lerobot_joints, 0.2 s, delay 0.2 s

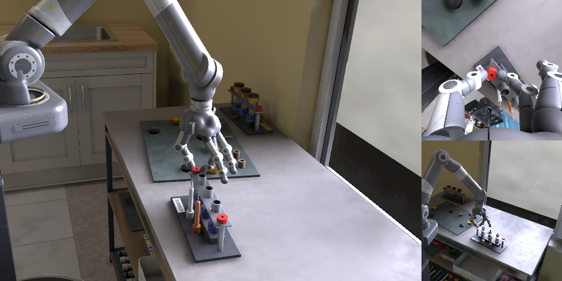R joints 3 42 -44 113 30 51 -26, 444 -311 126, 0 1 -100, 48 -88 -1, 18, tips 0 -21 175, 30 100 173, 0 20 177, -30 98 175. Torso joints 815. Base. Camera -284 -1272 759, 57 71 -42, 80 -60 6
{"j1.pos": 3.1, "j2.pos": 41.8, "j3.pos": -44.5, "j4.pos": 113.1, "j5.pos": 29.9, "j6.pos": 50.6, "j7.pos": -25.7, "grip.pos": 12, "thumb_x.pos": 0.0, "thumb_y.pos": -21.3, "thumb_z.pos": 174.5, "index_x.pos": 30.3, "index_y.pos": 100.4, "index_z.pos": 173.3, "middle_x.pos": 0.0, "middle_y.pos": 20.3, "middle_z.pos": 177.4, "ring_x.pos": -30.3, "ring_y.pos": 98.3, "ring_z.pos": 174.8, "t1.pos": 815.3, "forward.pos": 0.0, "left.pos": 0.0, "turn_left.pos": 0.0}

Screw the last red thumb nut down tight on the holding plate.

{"j1.pos": 0.6, "j2.pos": 43.5, "j3.pos": -47.6, "j4.pos": 113.4, "j5.pos": 32.6, "j6.pos": 51.8, "j7.pos": -15.0, "grip.pos": 0, "thumb_x.pos": 0.0, "thumb_y.pos": -5.0, "thumb_z.pos": 168.1, "index_x.pos": 30.3, "index_y.pos": 95.0, "index_z.pos": 175.9, "middle_x.pos": 0.0, "middle_y.pos": -8.1, "middle_z.pos": 165.2, "ring_x.pos": -30.3, "ring_y.pos": 96.2, "ring_z.pos": 175.6, "t1.pos": 814.9, "forward.pos": 0.0, "left.pos": 0.0, "turn_left.pos": 0.0}
